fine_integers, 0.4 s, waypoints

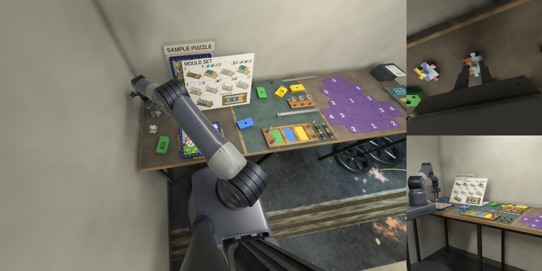R 610 373 26, 0 -1 -100, 100 -1 0, 26. Base. Camera 24 145 732, 46 -7 -88, -15 -99 0
60968,37315,2640,22314,22034,-178,2625,0,0,0

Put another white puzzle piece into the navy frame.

61046,37283,2593,22315,22037,-211,625,13,3,1
